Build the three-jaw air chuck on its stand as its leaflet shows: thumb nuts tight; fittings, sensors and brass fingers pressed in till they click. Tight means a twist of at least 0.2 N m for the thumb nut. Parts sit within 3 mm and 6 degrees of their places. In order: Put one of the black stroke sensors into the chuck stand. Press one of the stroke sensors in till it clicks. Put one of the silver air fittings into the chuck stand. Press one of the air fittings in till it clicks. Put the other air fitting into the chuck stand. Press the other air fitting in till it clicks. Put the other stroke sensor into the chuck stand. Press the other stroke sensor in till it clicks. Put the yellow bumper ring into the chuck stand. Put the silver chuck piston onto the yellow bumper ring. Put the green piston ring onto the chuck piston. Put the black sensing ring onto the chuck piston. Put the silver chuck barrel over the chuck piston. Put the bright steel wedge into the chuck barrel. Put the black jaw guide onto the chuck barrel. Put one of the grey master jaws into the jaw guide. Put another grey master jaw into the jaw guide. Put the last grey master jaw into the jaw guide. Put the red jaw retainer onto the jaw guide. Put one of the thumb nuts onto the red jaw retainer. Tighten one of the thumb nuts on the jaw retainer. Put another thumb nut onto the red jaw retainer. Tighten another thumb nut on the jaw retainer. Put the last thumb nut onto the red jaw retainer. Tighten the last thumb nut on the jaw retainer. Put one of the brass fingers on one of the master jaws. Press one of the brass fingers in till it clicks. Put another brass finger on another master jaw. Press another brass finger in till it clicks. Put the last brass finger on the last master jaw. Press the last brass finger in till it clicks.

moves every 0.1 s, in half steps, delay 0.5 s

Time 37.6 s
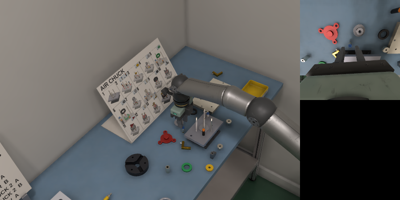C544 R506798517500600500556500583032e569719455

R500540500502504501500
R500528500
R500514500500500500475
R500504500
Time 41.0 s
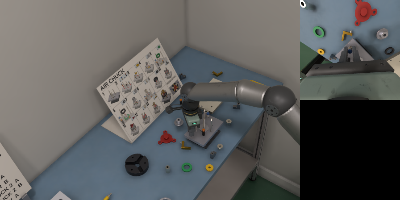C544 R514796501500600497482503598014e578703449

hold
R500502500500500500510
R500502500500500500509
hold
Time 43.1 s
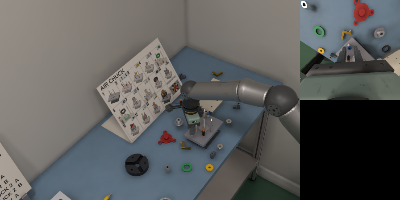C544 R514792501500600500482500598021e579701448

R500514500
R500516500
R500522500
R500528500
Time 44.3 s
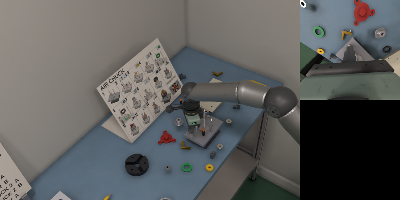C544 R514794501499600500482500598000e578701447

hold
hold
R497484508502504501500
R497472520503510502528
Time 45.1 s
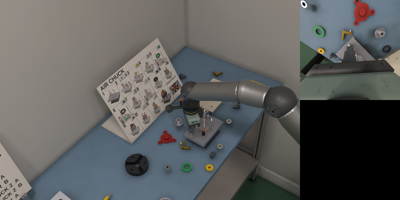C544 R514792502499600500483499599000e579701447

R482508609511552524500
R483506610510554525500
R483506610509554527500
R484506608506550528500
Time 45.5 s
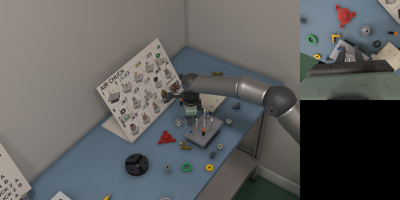C544 R512789517492599508510492599028e578705451

R486506598505544526500
R487508581504538524500
R491514553504524517500
R495520527502512508500
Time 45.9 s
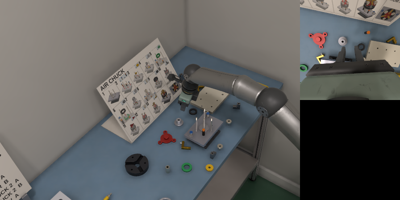C544 R508790541480596521550491586028e576716460

R498514511
hold
hold
hold
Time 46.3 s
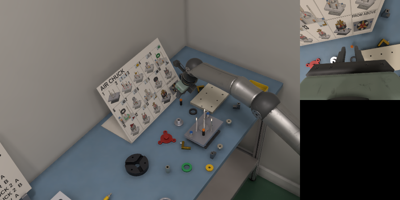C544 R506792559472591530573499569028e576728469

hold
hold
R501518498
R501538498
R500550500
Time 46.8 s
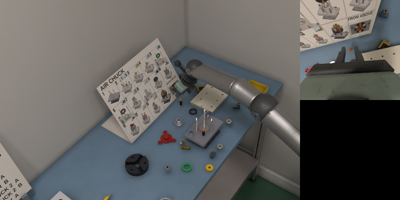C544 R505794560472591531574500567028e576730470

R500546500
R500532500
R500516500
R500506500
hold
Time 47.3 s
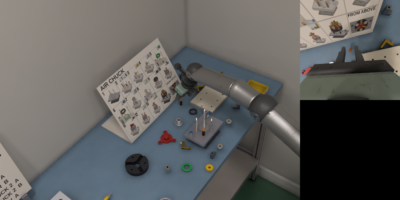C544 R506801560472591531574500567028e575732470

hold
R500500500502500501472
hold
hold
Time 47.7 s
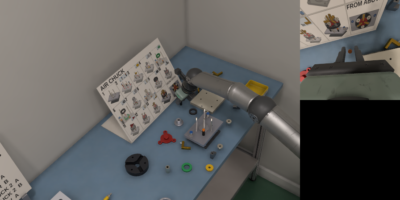C544 R506806560472591531574500567028e575734470

hold
R500496500
R501480498
R502462497
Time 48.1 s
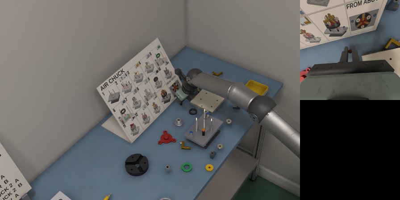C544 R506805560471590532574500567011e575733470

R508438486498494499500
R518420476498488499500
R527416460497482498500
R536426447498474496500
R542438437498468496500
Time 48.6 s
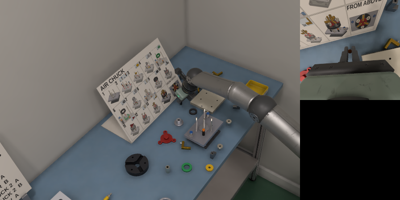C544 R506803560471590532574500567011e575731469

R549448429497466498500
R551454426498466499500e556418459
R549454425498464499500e557428458
R550456423498462499500e559436462
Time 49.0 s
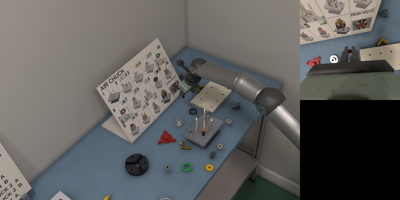C544 R510786553469591527566500575011e582713464

R552466424497462501500
R549484425499464502500
R544510433501468503500
R533544450499476502500
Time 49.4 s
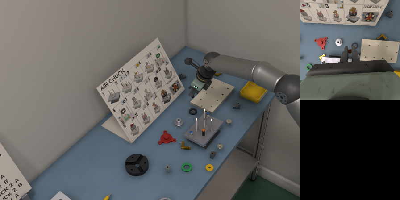C544 R521774537464591518544499590011e595694455

R523572467499484502500
R512584484499490502500
R505580496
R500562500
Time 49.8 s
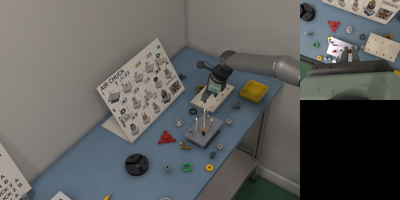C544 R532769520459591508518499598011e608683447

R500538500
R500516500
hold
hold
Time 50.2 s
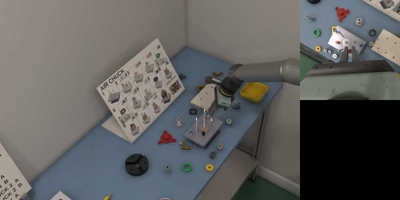C544 R536784514458591503507500600011e609686452

hold
R500502500
R503504499
R503508499502500501500
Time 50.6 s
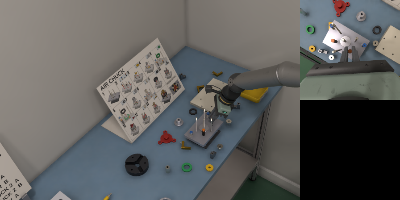C544 R536792514458591503507500600011e608688454

R500510500
R498510499
R500508500
R500508500
R500508500
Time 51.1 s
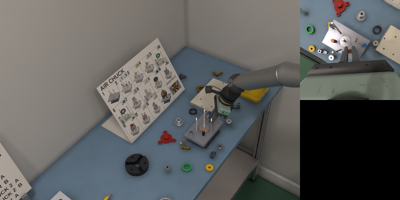C544 R536792514458591503507500600011e608688454

R500506500
hold
hold
R500500500500500500510
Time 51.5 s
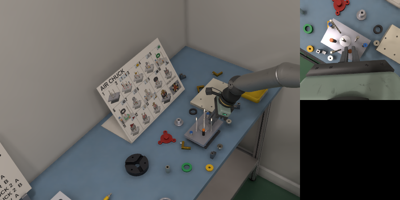C544 R536794514457590504507499600011e608688455

R500500500500500500508
hold
hold
R500498500
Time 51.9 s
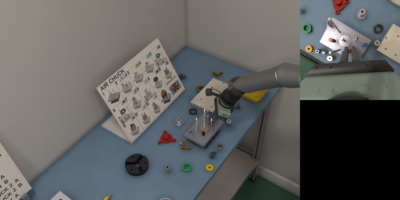C544 R536795514457590504507499600011e608689455

R500486500
R500474500
R500470500
R500476500499500497500
R501486498499500483500
R503494499498500468481
